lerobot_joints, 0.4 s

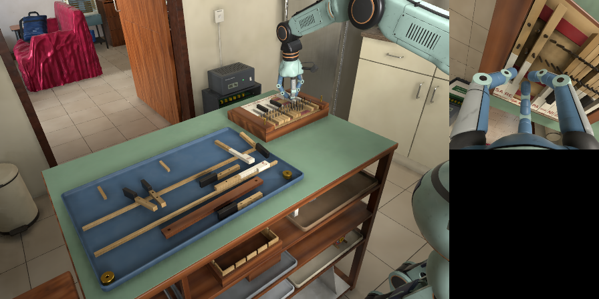R joints 6 63 47 -4 65 -92, 667 -86 890, -2 -8 -100, 4 100 -8, 18, tips 0 -22 147, 12 9 144, -10 9 144. Torso joints 305. Base. Camera -158 784 1415, 70 -46 -55, -57 -82 -5
{"j1.pos": 5.5, "j2.pos": 62.6, "j3.pos": 47.2, "j4.pos": -4.4, "j5.pos": 65.2, "j6.pos": -91.5, "grip.pos": 13, "thumb_x.pos": 0.0, "thumb_y.pos": -22.3, "thumb_z.pos": 146.8, "index_x.pos": 11.8, "index_y.pos": 9.2, "index_z.pos": 143.8, "middle_x.pos": -10.2, "middle_y.pos": 9.5, "middle_z.pos": 144.3, "t1.pos": 304.6, "forward.pos": 0.0, "left.pos": 0.0, "turn_left.pos": 0.0}

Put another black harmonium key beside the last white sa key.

{"j1.pos": 2.6, "j2.pos": 54.8, "j3.pos": 56.7, "j4.pos": -2.4, "j5.pos": 66.0, "j6.pos": -65.7, "grip.pos": 22, "thumb_x.pos": 0.0, "thumb_y.pos": -24.0, "thumb_z.pos": 146.7, "index_x.pos": 19.8, "index_y.pos": 12.2, "index_z.pos": 146.8, "middle_x.pos": -20.2, "middle_y.pos": 12.5, "middle_z.pos": 146.3, "t1.pos": 304.6, "forward.pos": 0.0, "left.pos": 0.1, "turn_left.pos": 0.0}
